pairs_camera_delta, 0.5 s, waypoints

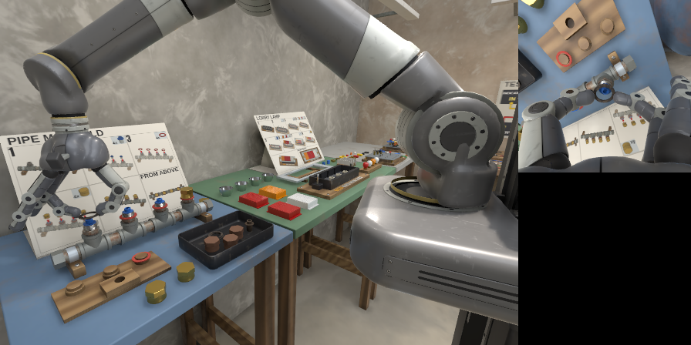R -362 88 567, 1 96 27, -98 7 -20, 29, tips 0 -28 158, 30 114 166, 0 24 160, -30 118 163. Base. Camera 1199, -1 -96 -27

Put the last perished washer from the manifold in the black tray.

position x=+155 y=-24 z=+54 rotation rx=-0.4 ry=-24.0 rz=-6.6 grip=-15 thumb thumb_x=+0 thumb_y=+2 thumb_z=-1 index index_x=+0 index_y=+0 index_z=+0 middle middle_x=+0 middle_y=-3 middle_z=-1 ring ring_x=+0 ring_y=+0 ring_z=+0 | base forward=+0 left=+0 turn_left=+0.0
